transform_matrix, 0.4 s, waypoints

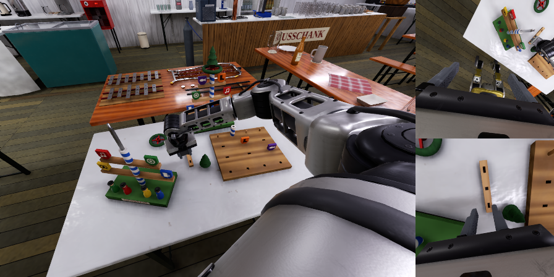R 499 -232 77, 17 -19 -97, -28 -95 14, 32. L 385 120 502, 0 0 -100, 0 -100 0, 110. Base. Head -38 45. Camera 104 -50 597, 56 -43 -71, -61 -79 0
right matrix: 0.945 -0.279 0.169 0.499 -0.247 -0.951 -0.188 -0.232 0.213 0.136 -0.968 0.077; gripper: 0.032
left matrix: 1.000 0.001 0.001 0.385 0.001 -1.000 0.001 0.120 0.001 -0.001 -1.000 0.502; gripper: 0.110
base: 0.000 0.000 0.000
head: -0.658 0.787

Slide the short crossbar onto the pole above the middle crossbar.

right matrix: 0.925 -0.358 0.127 0.503 -0.327 -0.921 -0.212 -0.251 0.193 0.155 -0.969 0.020
left matrix: 1.000 0.001 0.001 0.385 0.001 -1.000 0.000 0.120 0.001 0.000 -1.000 0.502
